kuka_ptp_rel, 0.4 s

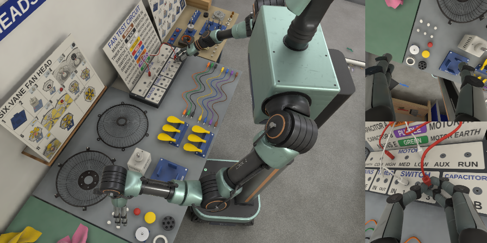R joints -17 42 56 131 -27 10, 394 -569 870, 74 8 -67, -11 -97 -24, 0, tips 0 -6 143, 12 15 147, -12 2 145. L joints 25 17 88 16 -114 90, 530 340 1080, 0 0 -100, 0 -100 0, 126, tips 0 75 145, 12 -74 147, -12 -74 147. Torso joints 931. Base. Camera 356 581 2070, -1 -51 -86, -100 -5 5

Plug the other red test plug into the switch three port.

R: PTP_REL {A1 2.35, A2 -1.54, A3 -3.84, A4 0.37, A5 -1.49, A6 -2.91}
R: SET_index({index_x 0.0, index_y -0.2, index_z -1.2})
R: SET_middle({middle_x 0.0, middle_y 1.0, middle_z 0.3})
L: PTP_REL {A1 0.04, A2 -0.06, A3 -0.05, A4 -0.09, A5 0.00, A6 -0.02}
